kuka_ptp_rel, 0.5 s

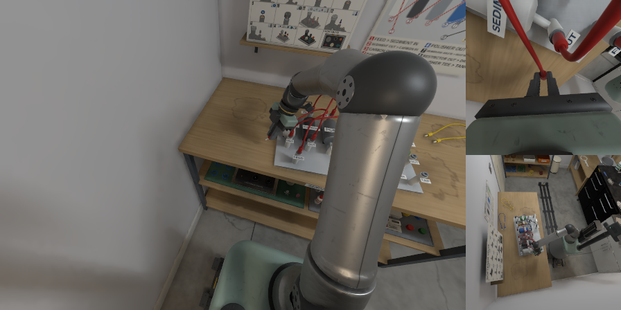R joints -14 31 0 95 18 61 58, 527 185 879, -17 23 -96, -80 -59 -1, 13. Torso joints 419. Base. Camera 3 173 1422, 56 19 -80, 32 -95 0

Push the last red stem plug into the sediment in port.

PTP_REL {A1 -9.96, A2 -8.69, A3 -7.04, A4 -6.02, A5 -16.85, A6 7.31, A7 20.71}
GRIP(0.0)
